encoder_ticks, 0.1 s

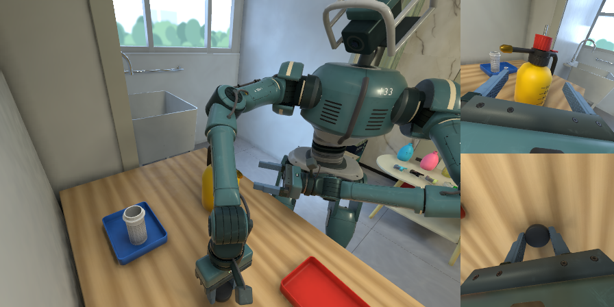R joints 91 24 -125 56 -68 63 -27, 589 -232 25, 0 0 -100, 81 -58 0, 46. L joints 71 8 -115 106 -65 -29 -48, 294 -227 153, 9 -100 0, -100 -9 0, 110. Torso joints 432. Base. Camera 851 -161 534, -83 -25 -50, -33 94 7
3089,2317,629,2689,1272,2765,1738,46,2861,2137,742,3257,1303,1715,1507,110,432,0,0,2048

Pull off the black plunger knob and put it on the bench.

3086,2317,626,2694,1269,2759,1743,58,2862,2137,742,3258,1305,1714,1505,110,431,0,0,2048
